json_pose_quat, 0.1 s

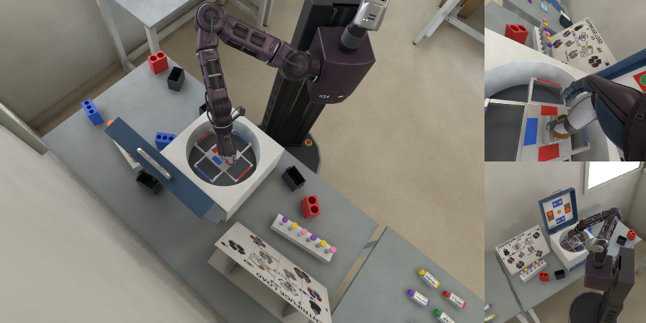R 298 -383 936, 0 0 -100, 97 22 0, 46, tips 17 6 105, 20 64 105, 5 64 105, -9 34 55, -18 33 50. Base. Camera 735 -459 1932, -38 11 -92, 6 99 10
{"arm": {"position": [0.298, -0.383, 0.936], "rotation": [0.003, -0.623, -0.782, 0.000], "gripper": 0.046, "thumb": [0.017, 0.006, 0.105], "index": [0.020, 0.064, 0.105], "middle": [0.005, 0.064, 0.105], "ring": [-0.009, 0.034, 0.055], "little": [-0.018, 0.033, 0.050]}, "base": [0.000, 0.000, 0.000]}

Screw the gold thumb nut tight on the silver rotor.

{"arm": {"position": [0.310, -0.388, 0.936], "rotation": [-0.003, -0.599, -0.801, 0.000], "gripper": 0.033, "thumb": [0.012, 0.020, 0.104], "index": [0.019, 0.065, 0.105], "ring": [-0.009, 0.033, 0.055]}}
